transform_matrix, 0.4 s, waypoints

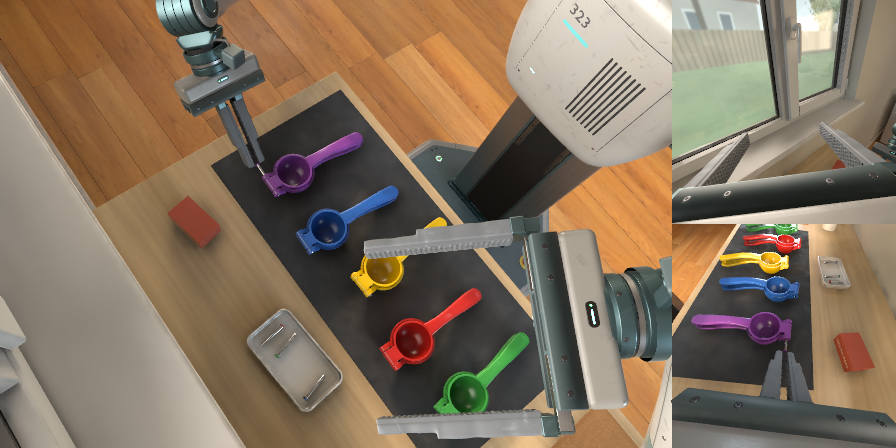R 533 -259 32, 2 62 -79, 100 -3 0, 9. L 636 114 443, 79 -54 -30, -55 -83 5, 128. Camera 746 114 876, -29 -21 -93, -79 60 11
right matrix: 0.023 1.000 0.021 0.533 0.788 -0.031 0.615 -0.259 0.616 0.003 -0.788 0.032; gripper: 0.009
left matrix: 0.277 -0.549 0.789 0.636 -0.124 -0.834 -0.537 0.114 0.953 0.051 -0.300 0.443; gripper: 0.128

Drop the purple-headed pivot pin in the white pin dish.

right matrix: 0.043 0.998 0.034 0.531 0.787 -0.055 0.615 -0.289 0.616 0.001 -0.788 0.032
left matrix: 0.277 -0.548 0.789 0.637 -0.124 -0.835 -0.537 0.114 0.953 0.051 -0.299 0.443
